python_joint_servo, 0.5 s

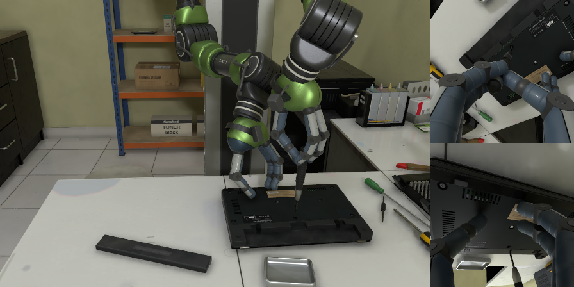R joints -23 20 74 -34 -76 -83, 636 -34 44, 24 25 -94, -45 88 11, 35, tips 0 -27 146, 12 25 147, -12 25 146. L joints -16 56 31 25 -100 62, 716 19 153, 15 13 -98, -69 -69 -20, 0, tips 0 9 142, 12 -3 144, -12 -12 147. Torso joints 635. Camera 1342 -178 455, -91 6 -40, 7 100 1
right.servo_j([-0.395, 0.344, 1.295, -0.585, -1.325, -1.455])
right.gripper.move(0.035)
right.move_thumb(0.000, -0.027, 0.146)
right.move_index(0.012, 0.025, 0.147)
right.move_middle(-0.012, 0.025, 0.146)
left.servo_j([-0.273, 0.986, 0.535, 0.442, -1.746, 1.082])
left.gripper.move(0.000)
left.move_thumb(0.000, 0.009, 0.142)
left.move_index(0.012, -0.003, 0.144)
left.move_middle(-0.012, -0.012, 0.147)
torso.move(0.635)

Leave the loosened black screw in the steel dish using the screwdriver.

right.servo_j([-0.390, 0.345, 1.281, -0.577, -1.314, -1.453])
right.gripper.move(0.041)
right.move_thumb(0.000, -0.034, 0.147)
left.servo_j([-0.273, 0.992, 0.524, 0.441, -1.742, 1.080])
left.move_thumb(0.000, -0.010, 0.133)
left.move_index(0.012, 0.006, 0.140)
left.move_middle(-0.012, 0.015, 0.133)
